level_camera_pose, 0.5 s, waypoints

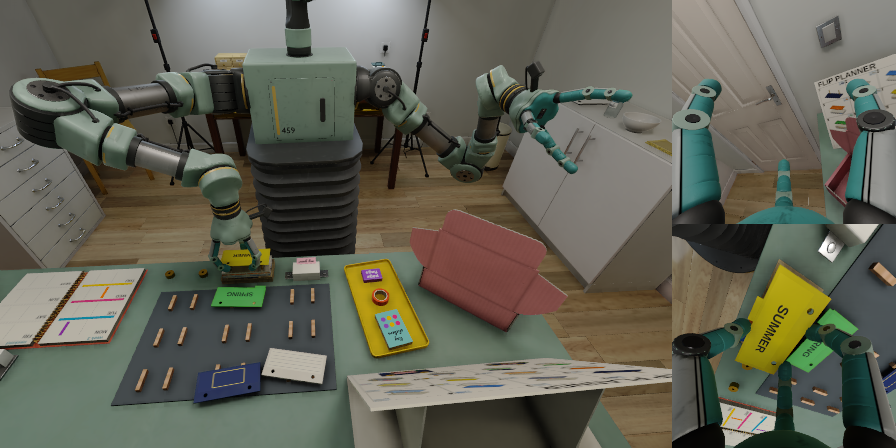R -233 563 530, 0 100 -2, 7 -2 -100, 64, tips 0 -50 146, 30 19 148, -30 19 148. L 442 233 533, 29 7 -96, -95 -7 -29, 142, tips 0 82 147, 71 -41 147, -71 -41 147. Base. Camera 627, 1 64 77, 100 -1 0
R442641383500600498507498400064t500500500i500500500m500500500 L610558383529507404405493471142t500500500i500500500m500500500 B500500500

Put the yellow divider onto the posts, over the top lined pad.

R442642382501600498507498400049t500505499i498497499m501497499
